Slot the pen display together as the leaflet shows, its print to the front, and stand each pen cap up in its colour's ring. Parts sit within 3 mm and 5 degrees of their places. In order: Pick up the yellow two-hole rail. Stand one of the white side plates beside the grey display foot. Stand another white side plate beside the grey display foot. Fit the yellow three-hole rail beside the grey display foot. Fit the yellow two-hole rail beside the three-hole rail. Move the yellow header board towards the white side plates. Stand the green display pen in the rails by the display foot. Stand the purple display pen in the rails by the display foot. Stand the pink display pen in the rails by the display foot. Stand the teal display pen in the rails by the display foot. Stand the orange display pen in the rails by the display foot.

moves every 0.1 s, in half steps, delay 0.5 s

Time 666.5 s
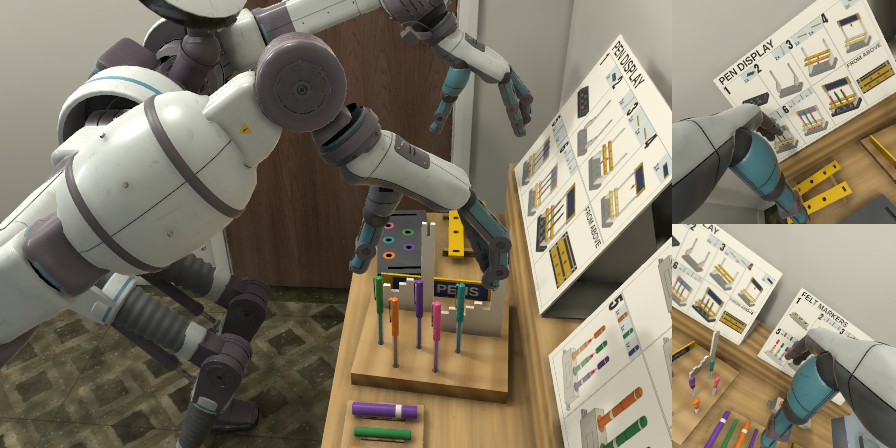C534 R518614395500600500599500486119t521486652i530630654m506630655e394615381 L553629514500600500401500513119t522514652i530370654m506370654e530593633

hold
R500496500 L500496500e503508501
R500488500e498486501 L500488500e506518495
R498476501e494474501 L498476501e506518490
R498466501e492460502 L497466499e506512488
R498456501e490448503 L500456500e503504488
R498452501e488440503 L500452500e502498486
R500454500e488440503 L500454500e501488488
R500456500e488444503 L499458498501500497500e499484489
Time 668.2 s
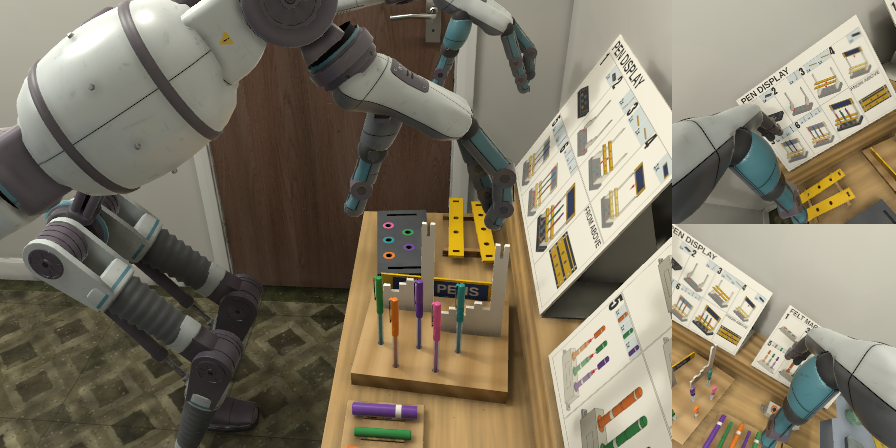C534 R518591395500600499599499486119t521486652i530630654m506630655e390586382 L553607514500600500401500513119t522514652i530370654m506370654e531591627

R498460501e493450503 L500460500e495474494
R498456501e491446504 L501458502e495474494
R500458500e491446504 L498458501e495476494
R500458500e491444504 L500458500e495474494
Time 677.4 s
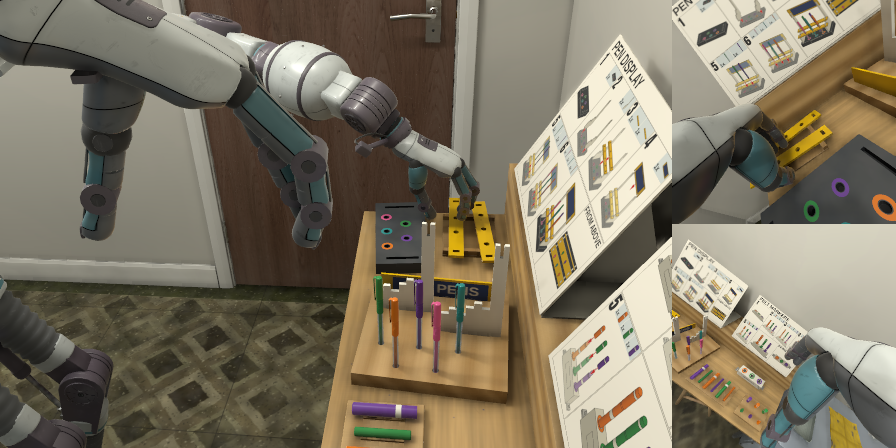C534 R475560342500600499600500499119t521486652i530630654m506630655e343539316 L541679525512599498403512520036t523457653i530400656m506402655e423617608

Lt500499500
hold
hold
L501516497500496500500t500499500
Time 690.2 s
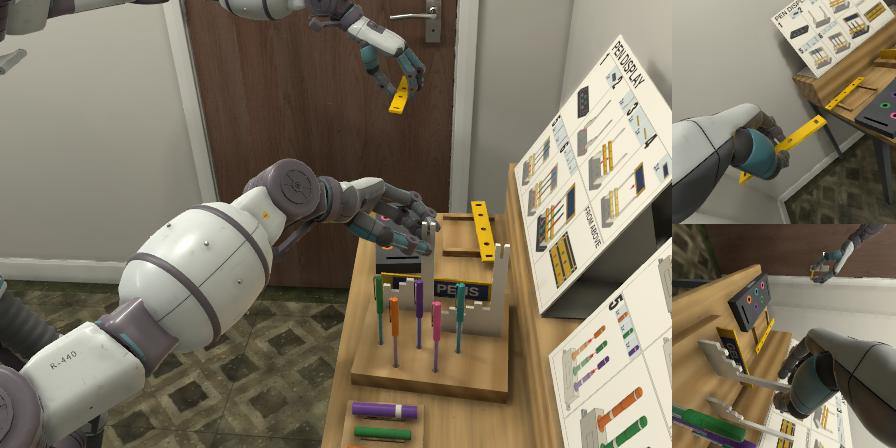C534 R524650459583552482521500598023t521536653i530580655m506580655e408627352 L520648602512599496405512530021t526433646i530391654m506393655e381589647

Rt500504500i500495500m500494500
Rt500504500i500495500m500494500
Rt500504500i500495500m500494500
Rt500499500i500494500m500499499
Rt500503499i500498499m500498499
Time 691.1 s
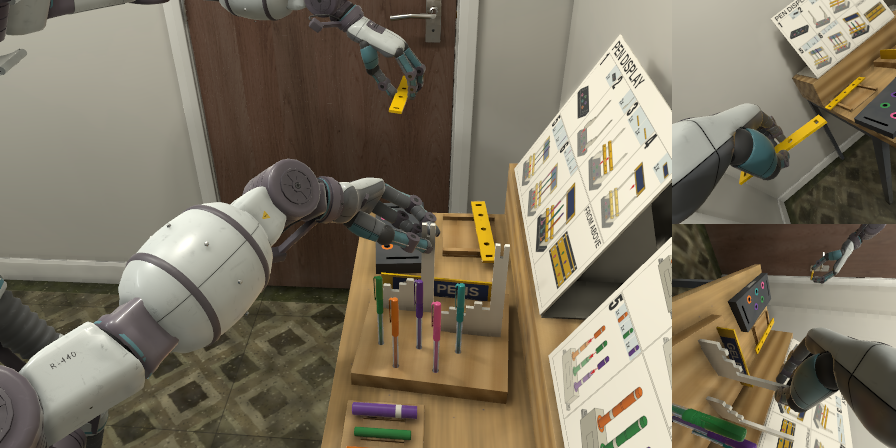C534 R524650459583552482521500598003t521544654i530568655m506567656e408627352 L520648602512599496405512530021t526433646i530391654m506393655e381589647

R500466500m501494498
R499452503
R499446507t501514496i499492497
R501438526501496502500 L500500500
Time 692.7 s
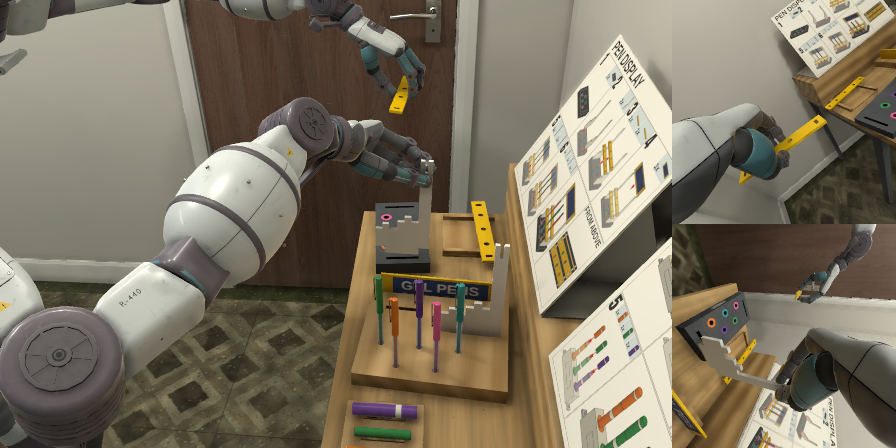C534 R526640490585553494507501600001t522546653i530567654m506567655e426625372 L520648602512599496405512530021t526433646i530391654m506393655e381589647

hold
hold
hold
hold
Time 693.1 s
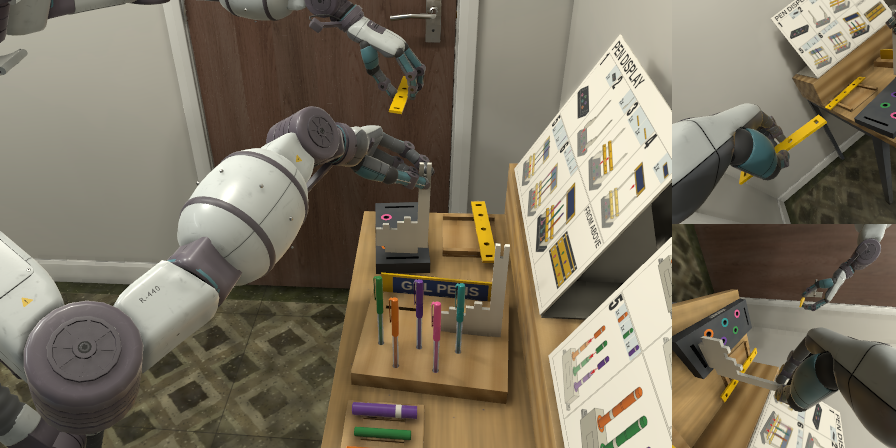C534 R527645496585553496505500600001t522546653i530567654m506567655e426628374 L520648602512599496405512530021t526433646i530391654m506393655e381589647

R499502498497496499500
R497504499496492497500
R498506501496490497500
R498506501497490499500
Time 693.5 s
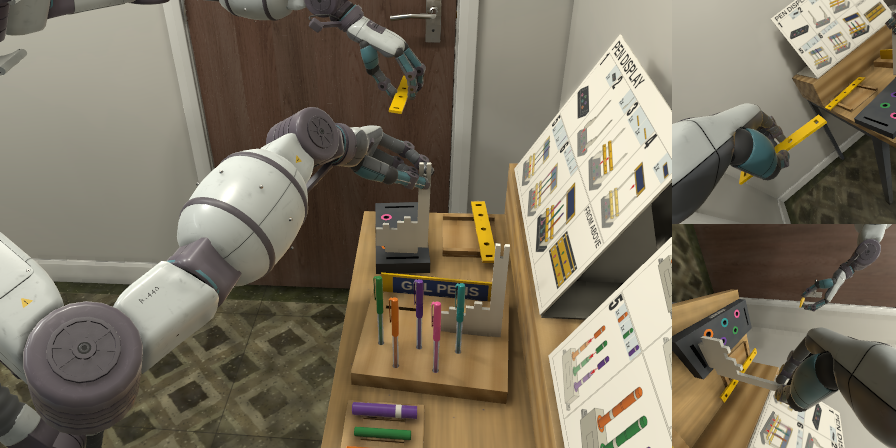C534 R527645496585553496504500600001t522546653i530567654m506567655e426628374 L520648602512599496405512530021t526433646i530391654m506393655e381589647

R500506500
R500504500
hold
R500500500
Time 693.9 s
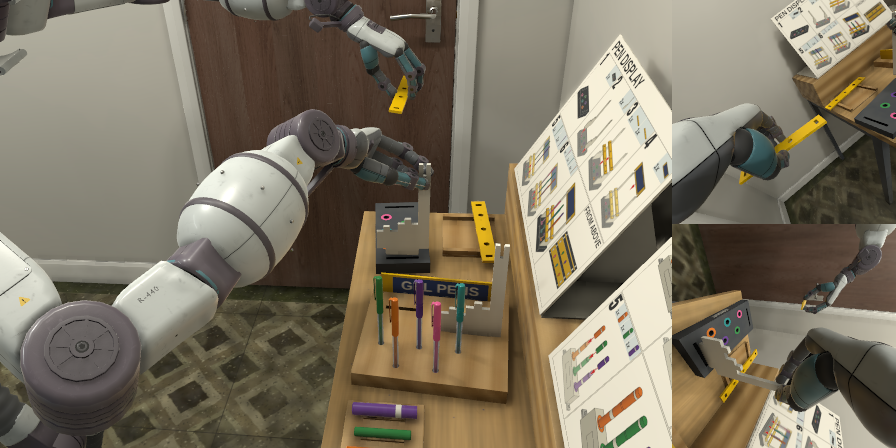C534 R526645496586551499500502600001t522546653i530567654m506567655e426626373 L520648602512599496405512530021t526433646i530391654m506393655e381589647

hold
hold
hold
hold
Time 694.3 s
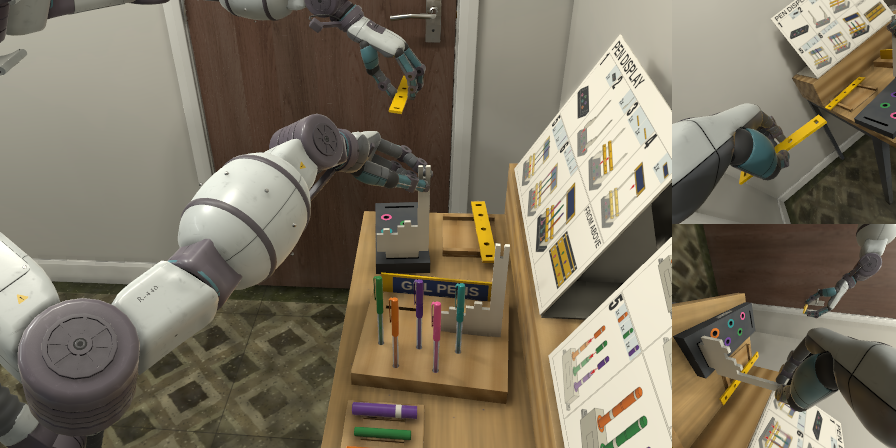C534 R526646496586551501497503600001t522546653i530567654m506567655e426625372 L520648602512599496405512530021t526433646i530391654m506393655e381589647

hold
R500504500
R502508499500502500500
R502510499
R500506500
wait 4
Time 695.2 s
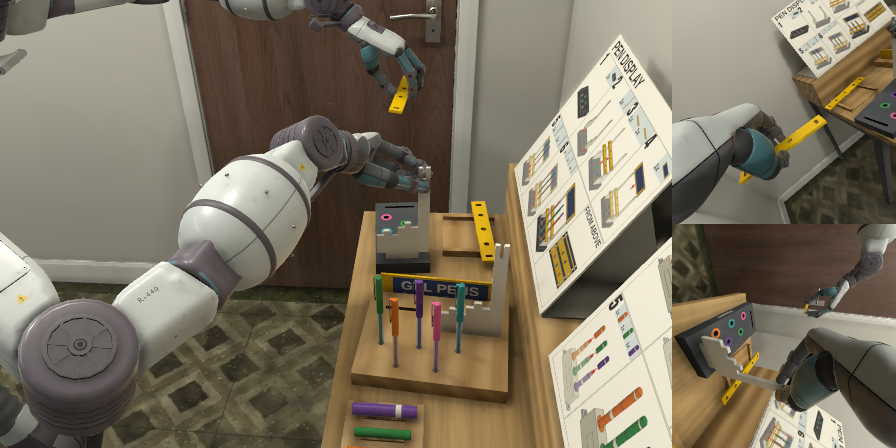C534 R527648496586551500498503600001t522546653i530567654m506567655e426626373 L520648602512599496405512530021t526433646i530391654m506393655e381589647

hold
R500510500
R498518501499498498500
R498516501
R499504498500500500500
hold
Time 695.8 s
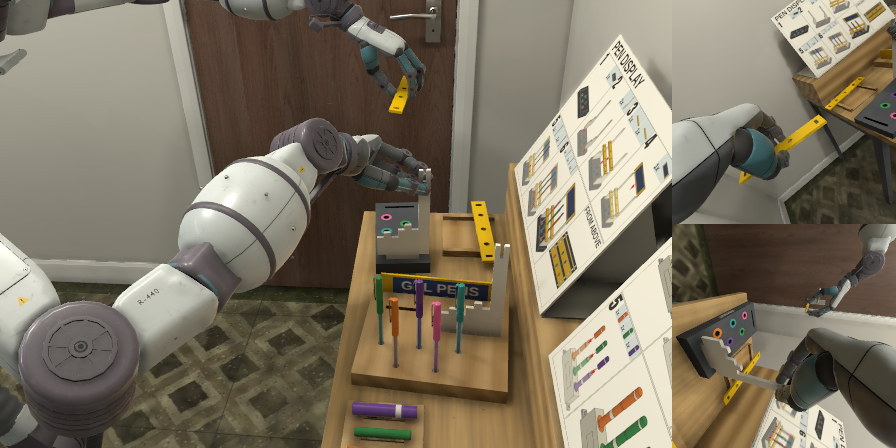C534 R527648496586551500498503600001t522546653i530567654m506567655e426626373 L520648602512599496405512530021t526433646i530391654m506393655e381589647

hold
hold
Rt501507498i500496499m500497499
R500500500t501500500i500499500m500499500
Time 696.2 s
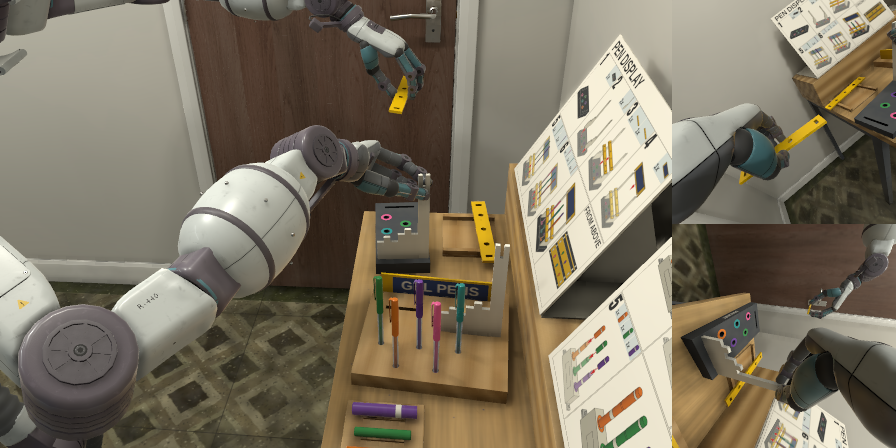C534 R526651496586551501497503600001t522546653i530568654m506567655e425628373 L520648602512599496405512530021t526433646i530391654m506393655e381589647

Rt500499500i500501500m500501500
hold
Rt500500499i500501500m500501500
Rt500499500i500501500m500502500
Rt500495500i500506500m500506500
R500498500t500492500i500509499m500510499
Rt500492500i500509500m500510499
R500496500t500496500i500506500
R500478500
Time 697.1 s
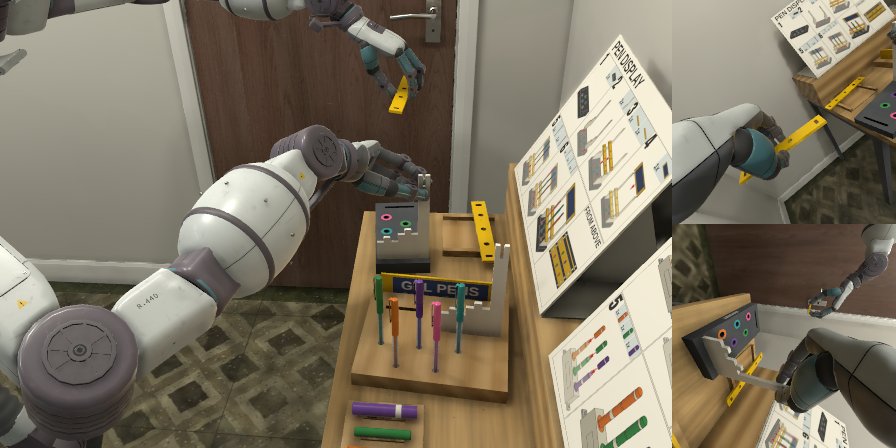C534 R526651496586551501497503600005t522543653i530570655m506569655e425627373 L520648602512599496405512530021t526433646i530391654m506393655e381589647

R500456500
R502440495
R506440486500502500500
R519454456500506500500
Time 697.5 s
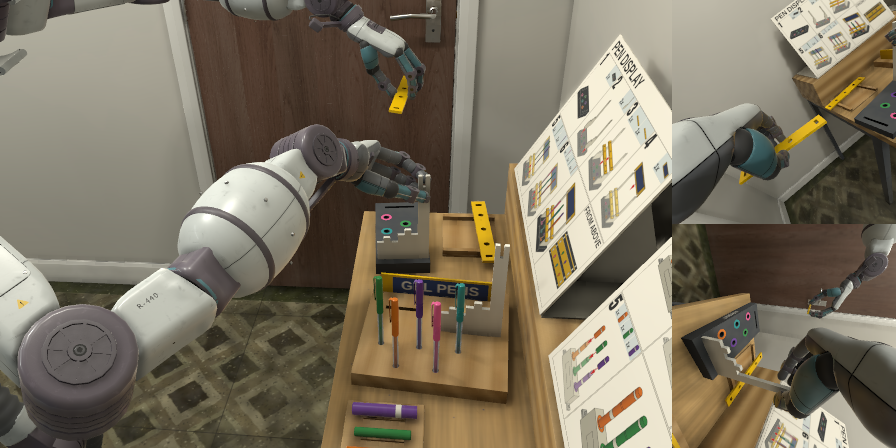C534 R526650496586551501497503600023t521535653i530579654m506579654e425627373 L520648602512599496405512530021t526433646i530391654m506393655e381589647

R531478425501510502500
R538494408503512501500e478476455
R539500406503512501500e477478456
R539502406501512502500
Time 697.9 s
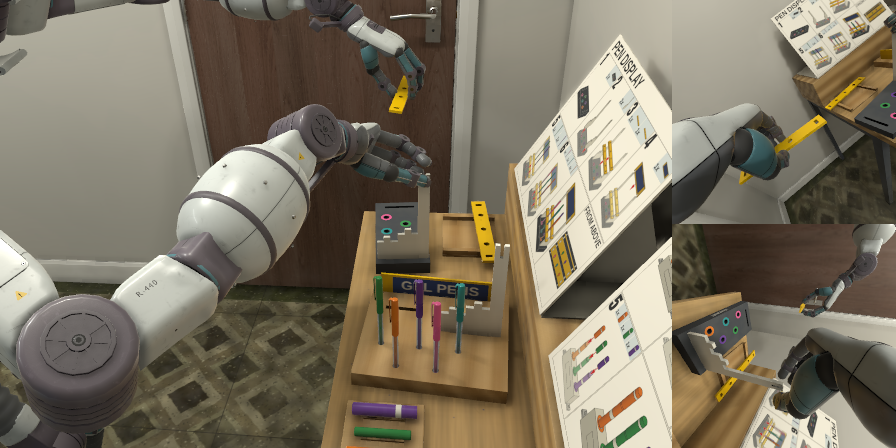C534 R527639495586550500498503600024t521535653i530580654m506580654e427622371 L520648602512599496405513530021t526433646i530391654m506393655e381589647

R538502408501512502500
R538502408502512499500
R538502408502512499500
R539504410501512502500
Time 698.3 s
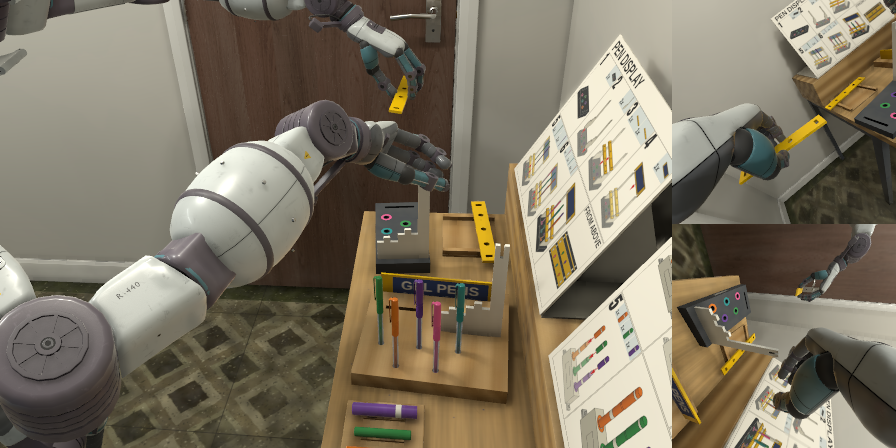C534 R535636476586551494506502600024t521535653i530580654m506580654e423616362 L520648602512599496405513530021t526433646i530391654m506393655e381589647

R534502419501510502500
R523514442500508500500
R514522469500506500500
R506516488
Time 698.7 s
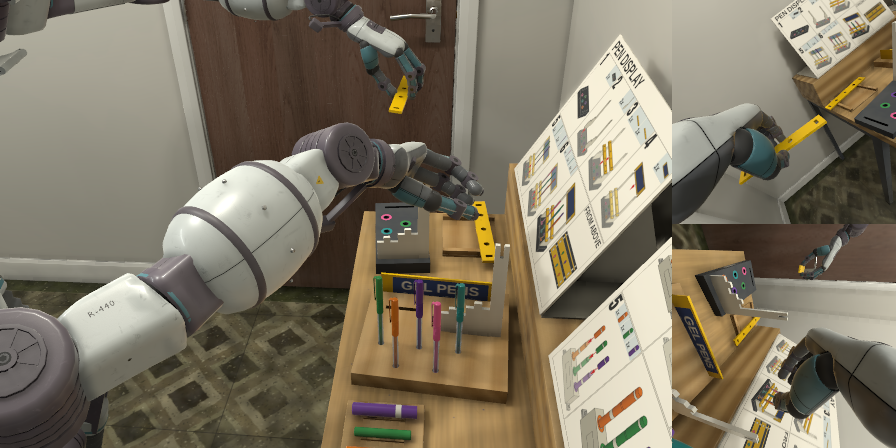C534 R544637453584552486516500599024t521535653i530580654m506580654e418613354 L520648602512599496405513530021t526433646i530391654m506393655e381589647

hold
hold
hold
hold
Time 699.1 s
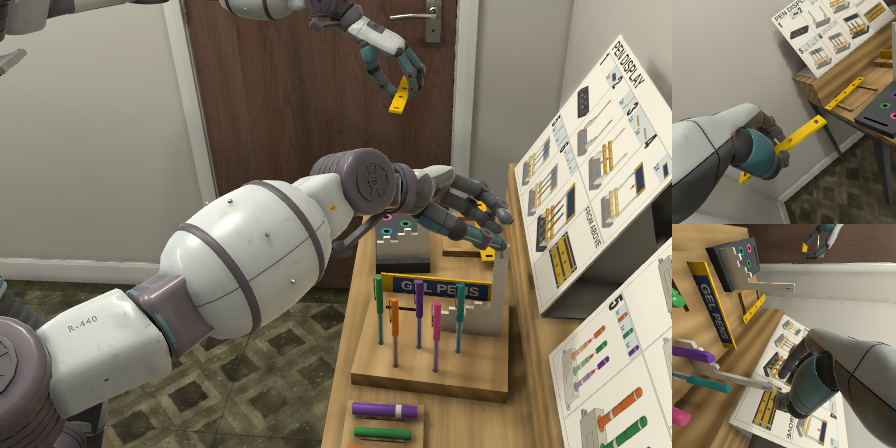C534 R549639443583553482521500598024t521535653i530580654m506580654e416612351 L520648602512599496405512530021t526433646i530391654m506393655e381589647

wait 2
R499522503
R498542501
R500550500
R502540499
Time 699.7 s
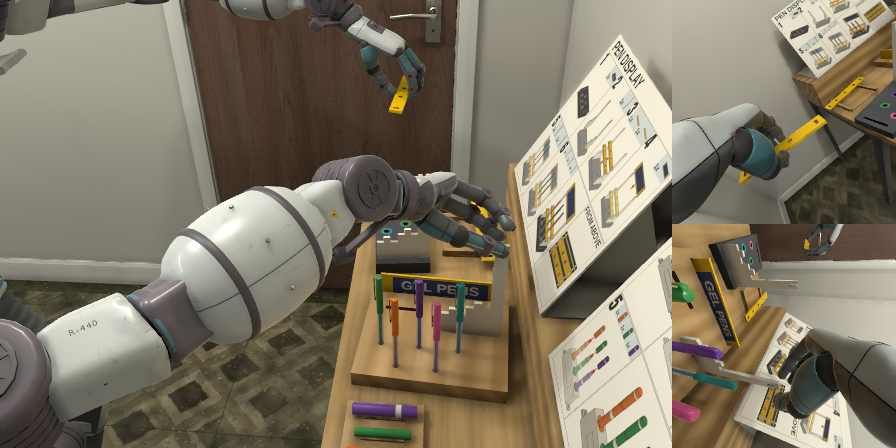C534 R549640442583553482522500598024t521535653i530580654m506580654e416613351 L520648602512599496405512530021t526433646i530391654m506393655e381589647

R500524500
hold
hold
hold
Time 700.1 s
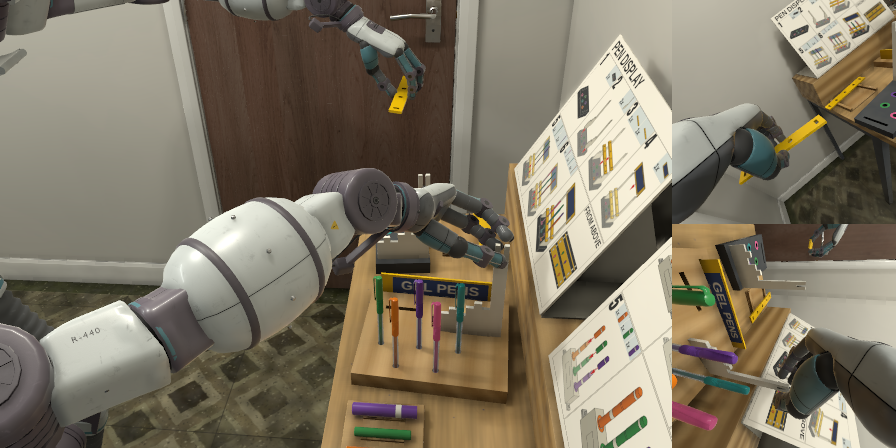C534 R549648442583553482522500598024t521535653i530580654m506580654e415616352 L520648602512599496405512530021t526433646i530391654m506393655e381589647

Rt500502500i500499500m500498500
Rt500506500i500496500m500495500
Ri500496500
Rt500505500i500495500m500495500
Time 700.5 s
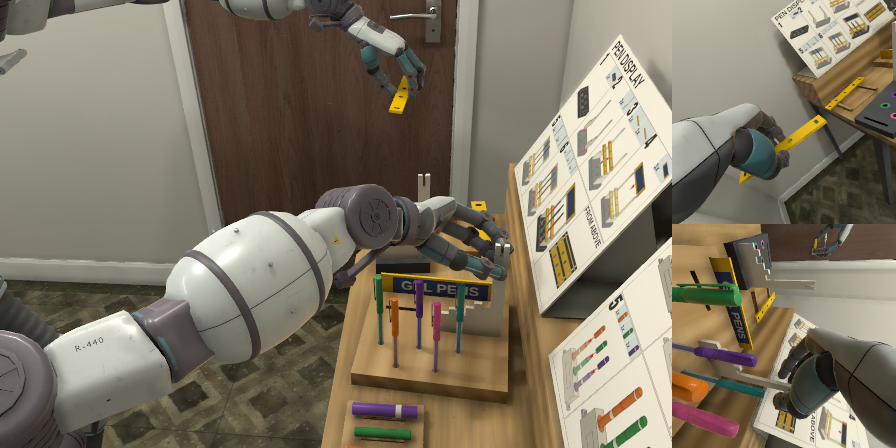C534 R549650442583553482521500598024t521535653i530580654m506580654e414618353 L520648602512599496405513530021t526433646i530391654m506393655e381589647

Rt500504500i500495500m500495500
Rt500504500i500495500m500495500
Rt500504500i500495500m500495500
Rt500504500i500495500m500495500
Rt500505500i500495500m500495500
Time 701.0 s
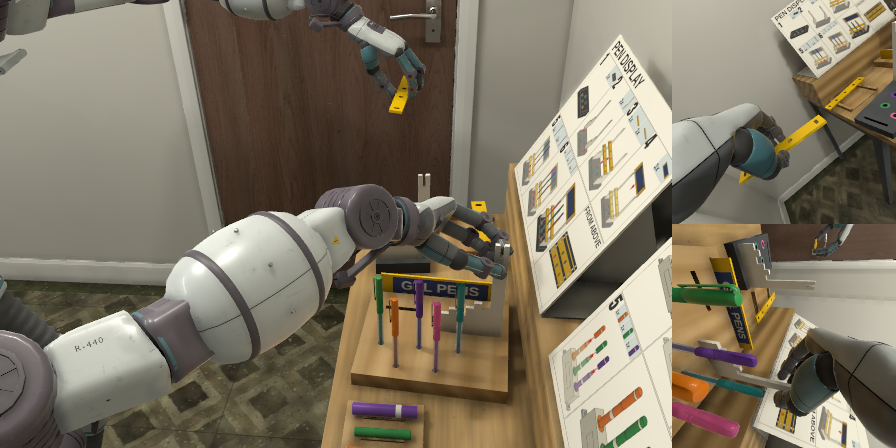C534 R549650442583553482521500598014t522541653i530576655m506575654e414618353 L520648602512599496405512530021t526433646i530391654m506393655e381589647

Rt499500500i500494500m500500499
Rt500506498i500497499m500498499
Rt501512496i500495497m500497498
R500498500t502517494i500493496m500495498
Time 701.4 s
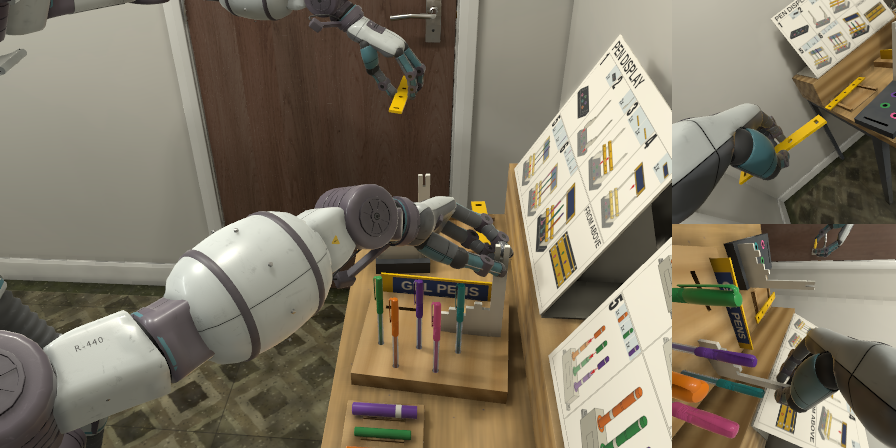C534 R549650442583553482521500598004t522545654i530570655m506569655e414618353 L520648602512599496405512530021t526433646i530391654m506393655e381589647

R500482500t502515495
R500464500i499491497m500495498
R498444501
R499430503
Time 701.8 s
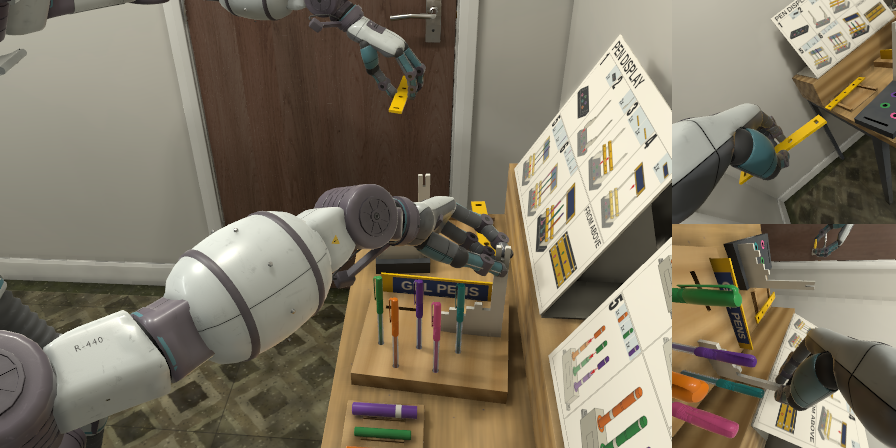C534 R549650442583553482521500598003t521545654i530568655m506568654e414617353 L520648602512599496405512530021t526433646i530391654m506393655e381589647

R499414503e513454489
R498402501
R499392498500500500500
R499394503
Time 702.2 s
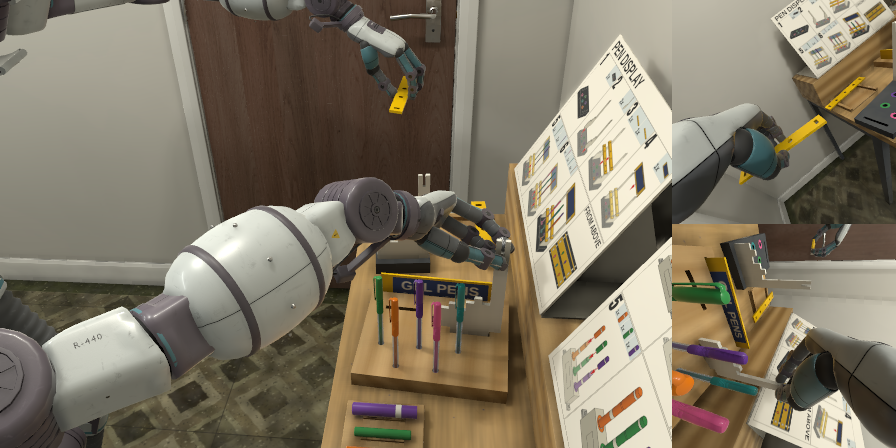C534 R549645442583553481522500598001t522547653i530568655m506568654e415614352 L520648602512599496405512530021t526433646i530391654m506393655e381589647

R497396512500498500500
R494402529
R489420556500498500500
R483446581500496500500e539478535
